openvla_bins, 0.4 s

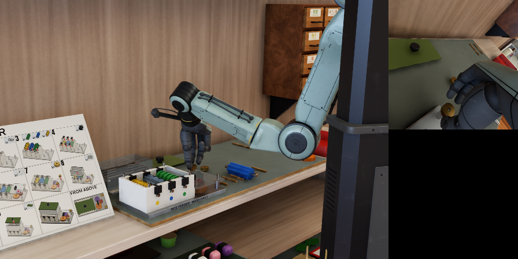R -6 100 1652, 0 97 24, 32 -23 92, 35, tips 20 29 149, 31 83 150, 8 84 150, -13 49 80. Base. Camera 579, 1 -97 -24

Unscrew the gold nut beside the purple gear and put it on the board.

128 134 129 128 128 128 41 128 134 128 128 121 128 128 122 128 128 128 128 128 128 128
